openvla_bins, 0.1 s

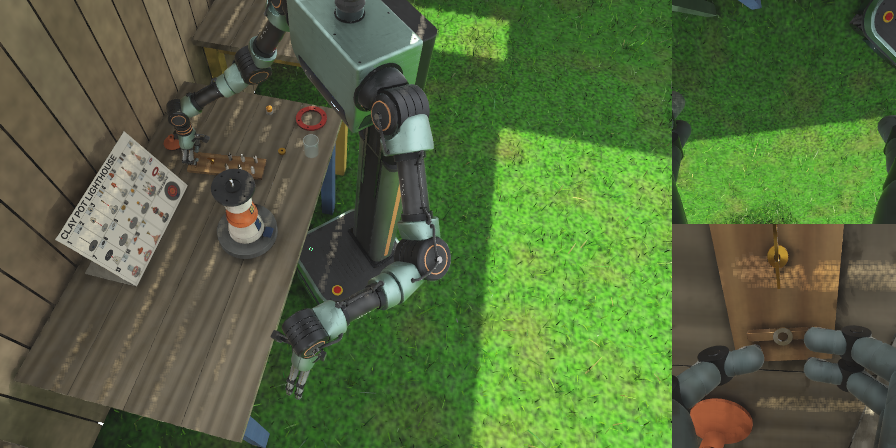R -533 -256 1759, 0 50 87, -12 86 -49, 26, tips 0 -22 129, 12 21 130, -12 21 130. L -63 323 1089, -2 49 87, 42 -79 45, 126, tips 0 79 143, 12 -78 144, -12 -78 144. Base. Camera 1444, 0 -50 -87

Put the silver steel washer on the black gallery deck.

128 129 129 128 128 128 53 128 128 128 128 128 128 128 128 128 128 128 128 128 128 128 255 128 128 128 128 128 128 128 128 128 128 128 128
